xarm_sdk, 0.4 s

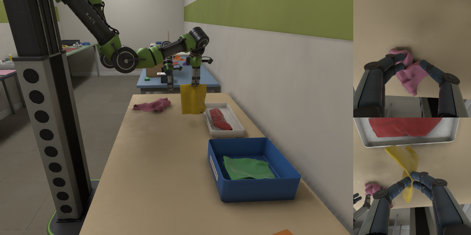R 590 39 221, 0 0 -100, 0 -100 0, 0, tips 0 -10 145, 12 5 146, -12 7 146. L 471 272 131, 9 0 -100, 0 -100 0, 30, tips 0 24 145, 12 -23 146, -12 -23 146. Base. Camera 442 -1074 524, 5 91 -40, 100 -5 0
right.set_servo_cartesian([589.5, 39.0, 220.8, 179.9, 0.2, 0.1])
right.set_gripper_position(0)
right.move_thumb(0.0, -9.9, 144.9)
right.move_index(11.5, 5.0, 146.5)
right.move_middle(-11.5, 7.3, 145.9)
left.set_servo_cartesian([470.6, 272.5, 131.2, 179.9, -5.2, 0.1])
left.set_gripper_position(204)
left.move_thumb(0.0, 24.3, 145.2)
left.move_index(11.5, -23.3, 146.4)
left.move_middle(-11.5, -22.8, 146.3)
base.move(0.0, 0.0, 0.0)

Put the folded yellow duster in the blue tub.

right.set_servo_cartesian([611.1, 47.1, 221.2, 180.0, -0.1, 0.1])
right.move_thumb(0.0, 17.0, 128.6)
right.move_index(11.5, -16.1, 134.8)
right.move_middle(-11.5, -13.2, 135.5)
left.set_servo_cartesian([470.4, 272.3, 131.4, 179.9, -5.2, 0.1])
left.set_gripper_position(206)
left.move_thumb(0.0, 24.5, 145.2)
left.move_index(11.5, -23.5, 146.4)
left.move_middle(-11.5, -23.6, 146.2)
base.move(-0.1, 0.2, 0.0)
